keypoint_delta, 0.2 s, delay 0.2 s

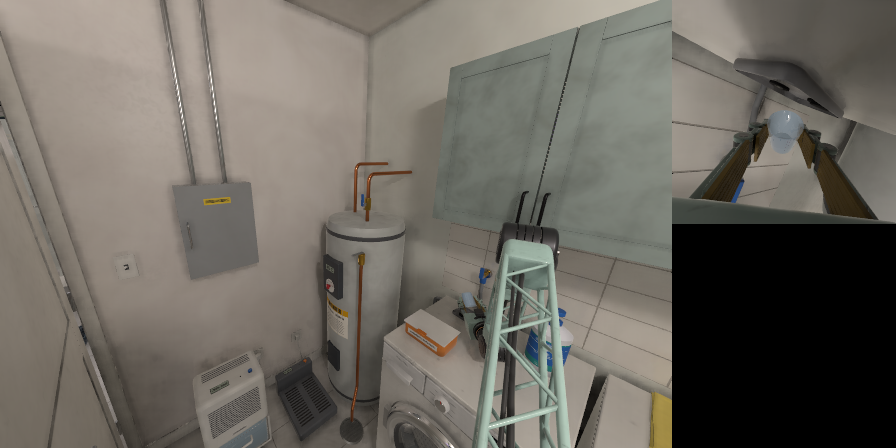R 684 700 998, 28 8 96, -93 27 25, 55. Base. Camera 775, 0 27 96, 100 0 0

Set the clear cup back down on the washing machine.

R500491492486507507503516495 B500500500
